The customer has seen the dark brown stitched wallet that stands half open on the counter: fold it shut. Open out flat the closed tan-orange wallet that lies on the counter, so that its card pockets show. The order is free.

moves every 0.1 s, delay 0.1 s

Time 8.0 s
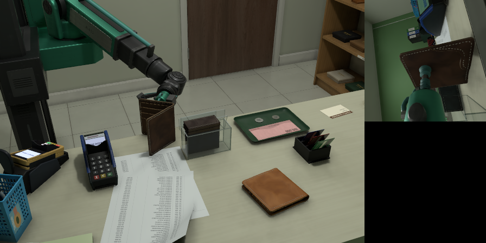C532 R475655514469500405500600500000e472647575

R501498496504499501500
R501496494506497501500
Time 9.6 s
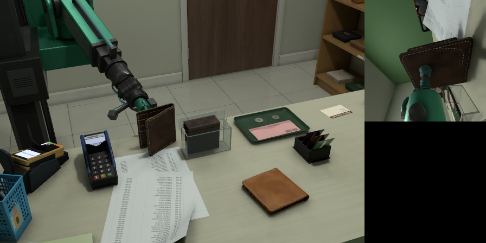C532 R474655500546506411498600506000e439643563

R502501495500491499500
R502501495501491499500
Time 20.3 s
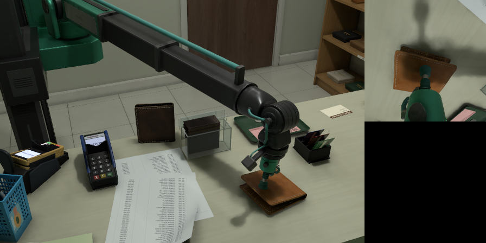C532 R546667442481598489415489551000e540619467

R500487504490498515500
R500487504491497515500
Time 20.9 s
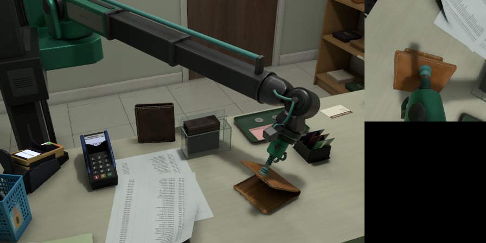C532 R547659445450580468419470551000e554619479

R502491507489498514500
R503492508489497515500
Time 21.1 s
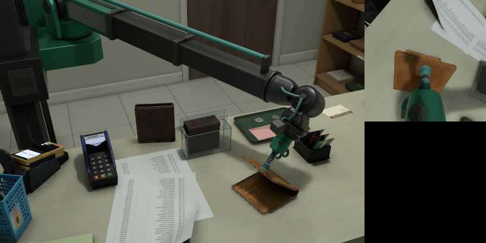C532 R547657447442572461422465552000e558622484

R504493508489497515500
R504494509489498515500
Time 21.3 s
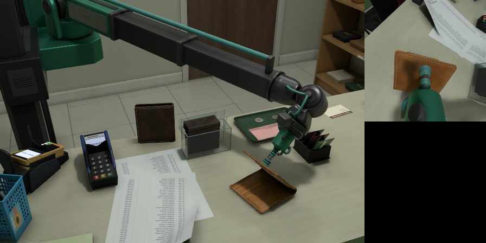C532 R548655448436562455425461553000e561625488

R503495509489498514500
R504496509490498514500
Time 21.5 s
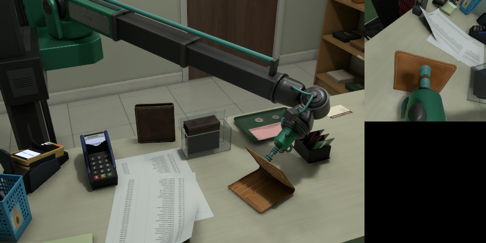C532 R549654450430550449429457556000e564629492

R504497509491498512500
R503498507492498510500
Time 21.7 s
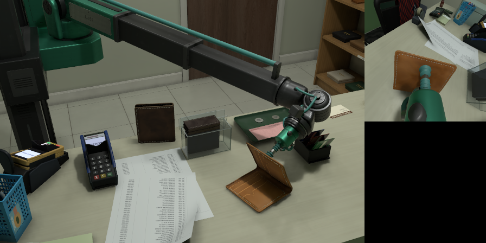C532 R550653452426539445433454558000e567633496

R501498506494499508500
R501499504496499505500
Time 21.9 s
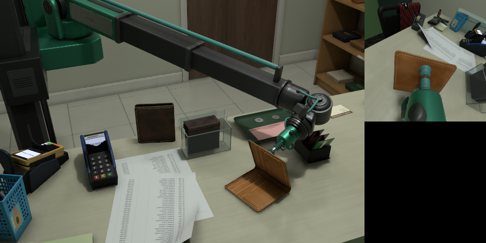C532 R550653454425530442435452559000e568636498

hold
R500500501499500501500
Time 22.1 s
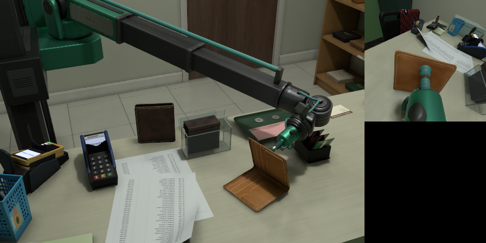C532 R550653454424526440436452560000e568637499

hold
hold
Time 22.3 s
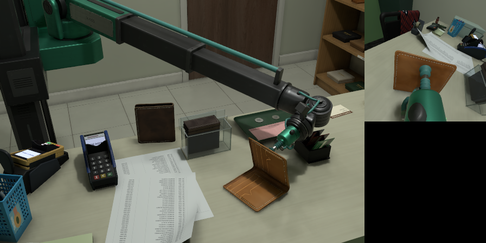C532 R550653455424525440437452560000e568637499

R500500500500500499530
hold
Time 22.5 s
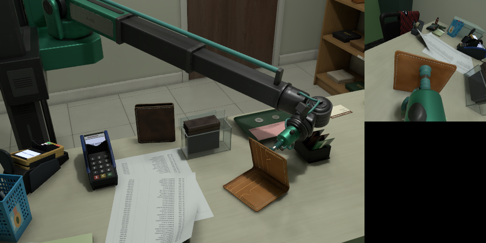C532 R550653455424526440437452560000e568637499

hold
hold
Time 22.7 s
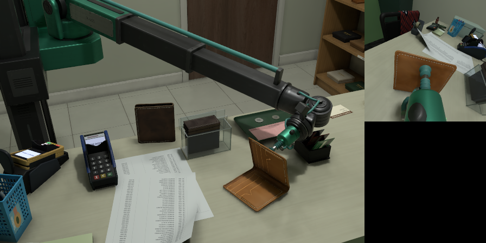C532 R550653455424526440436452560040e568637499

hold
hold
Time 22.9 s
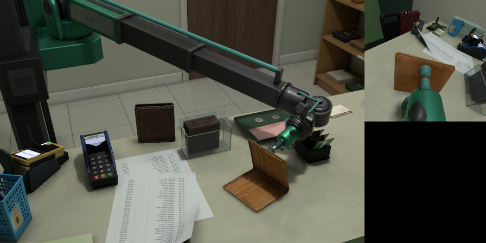C532 R550653455424526440436452560040e568637499

R501500500
R503499502
R505496504501500500500
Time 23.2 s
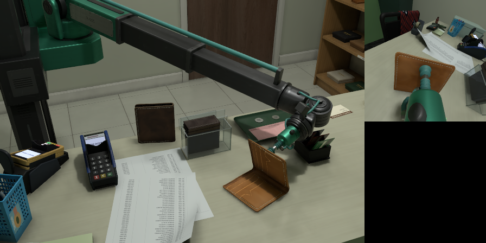C532 R551653455424526440436452560040e568637499

R501488505503498498500
R496481505506497495500
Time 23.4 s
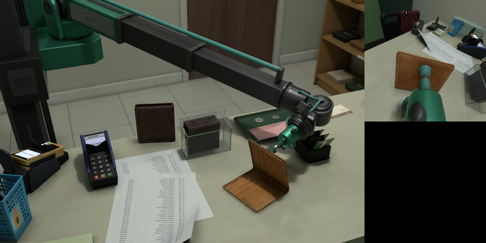C532 R552652456424527440436452559040e568634500

R493479504509498490500
R493482501511501487500
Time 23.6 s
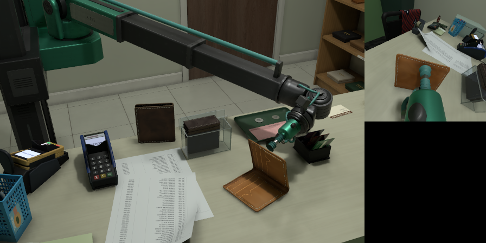C532 R551647457427534440432452555040e565626501

R494488498512503487500
R494492496512504487500
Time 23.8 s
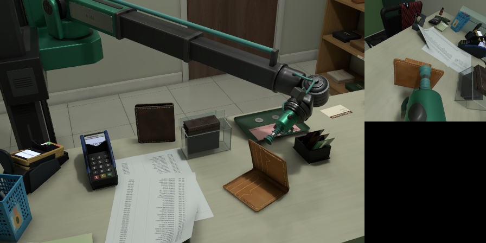C532 R549644457431546445428455552040e563618499

R494496496512504487500
R495498495511505487500
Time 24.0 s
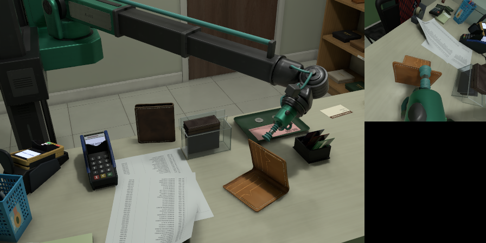C532 R548642456435558451425458551040e560612495

R496499495511505487500
R496500495512505487500
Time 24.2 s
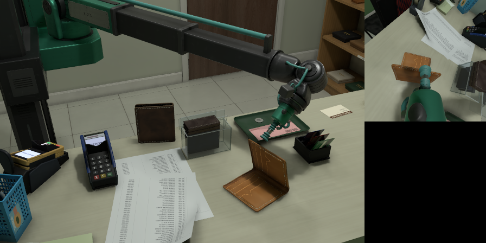C532 R547642455439568459423461550040e557608490

R495501495512506487500
R496502495511506487500
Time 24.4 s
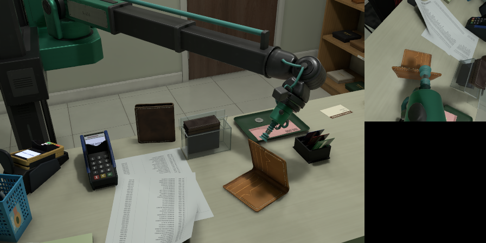C532 R546642454445577468421465550040e553604485

R497502495511505487500
R498502495512505487500
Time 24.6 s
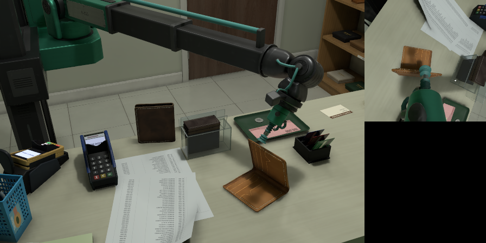C532 R545643453452585477420469551040e549602481

R498503495512505487500
R498504495511505487500
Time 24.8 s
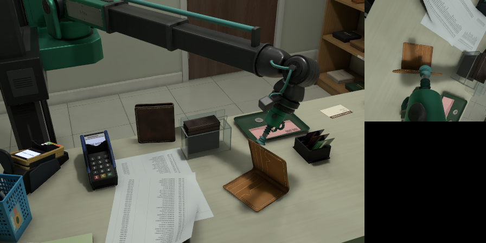C532 R544643451461591486419473551040e545600475

R499504495511505487500
R499504495512505487500
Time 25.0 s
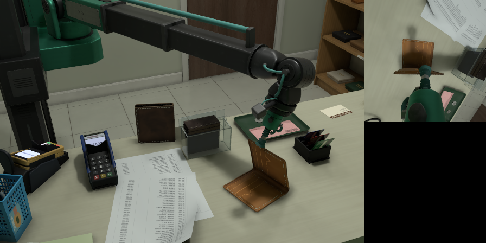C532 R544644450470595495418477552040e541599470

R499504496512505487500
R499504495511505487500
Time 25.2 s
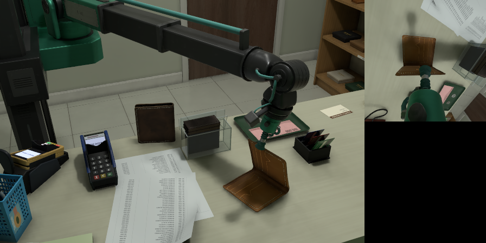C532 R544645449479598505418480554040e537599465

R500504496511505487500
R501504496511505487500
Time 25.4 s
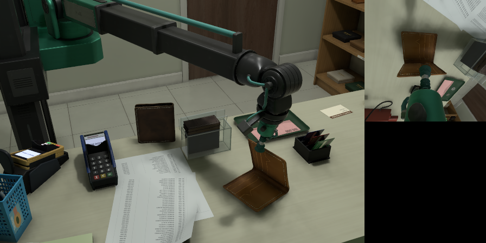C532 R544646448490599513418484555040e532599461

R501504496512505487500
R501504496512505487500
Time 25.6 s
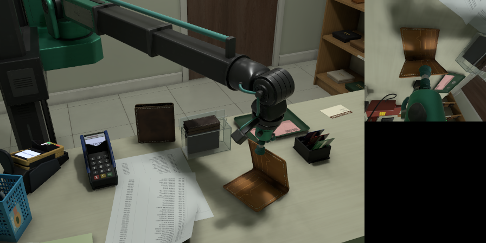C532 R544647448501598522419488557040e528601456

R502505496511505487500
R503505496511505487500
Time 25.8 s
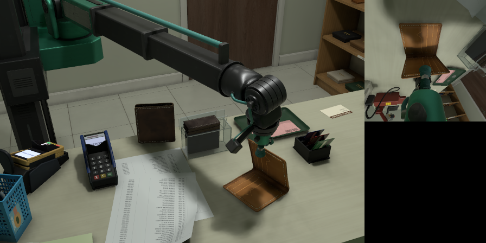C532 R544648447511595530420491559040e523603452

R502504496511505487500
R502504497512505486500
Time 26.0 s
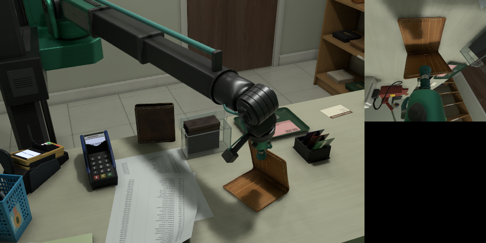C532 R545649446522590537422494562040e519606448

R503505498512505487500
R503506497511505487500
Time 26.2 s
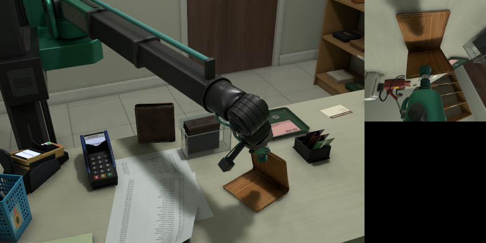C532 R545650445533584544424497564040e515610444

R504505498511505487500
R504505498512505487500
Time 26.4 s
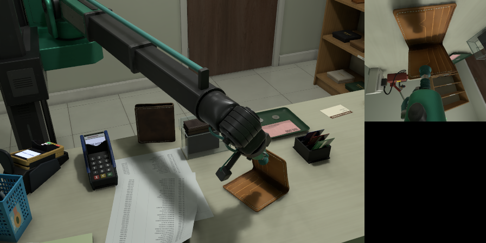C532 R546651444543576549426499567040e512615442

R504506498512505487500
R504505498512505487500
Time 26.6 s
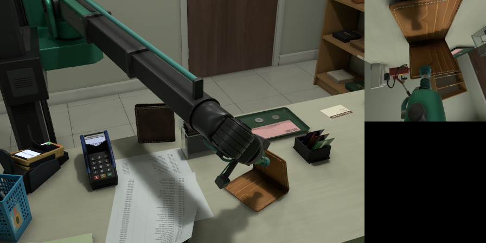C532 R547652444552567553428500570040e508620439

R504504499512505488500
R504506499512505488500
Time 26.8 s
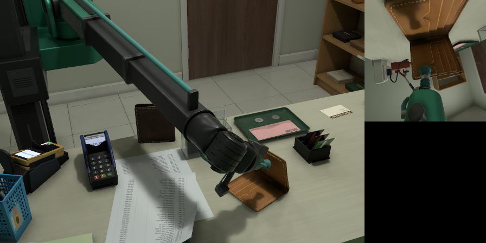C532 R548653444560556557431501573040e506626438

R504506498512505487500
R504505498512505487500
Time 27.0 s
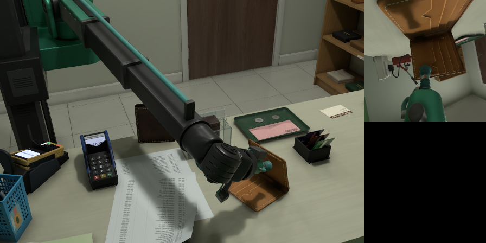C532 R549655443567545559434500575040e504632436

R503504499509504490500
R502503499506503493500
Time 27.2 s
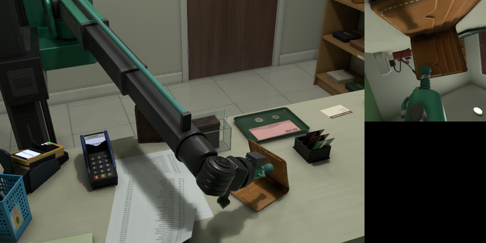C532 R550656443573533559437500578040e502637436

R501502500
hold
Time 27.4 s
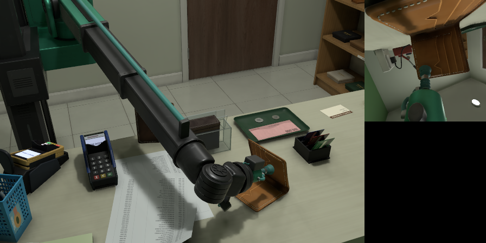C532 R550656443576528559438500579040e501640436

R501500501500500500500
R500500500
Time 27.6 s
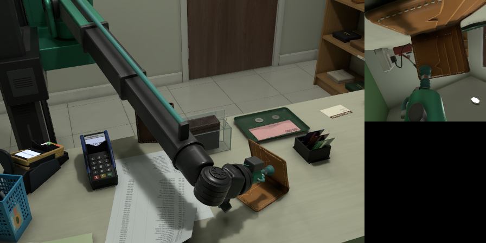C532 R550656443576528559438500579040e502640436

R501500501500500500460
R507498506
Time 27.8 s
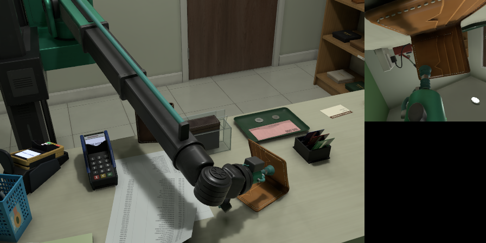C532 R550657443576528559438500579040e502640436

R514497511
R517496514
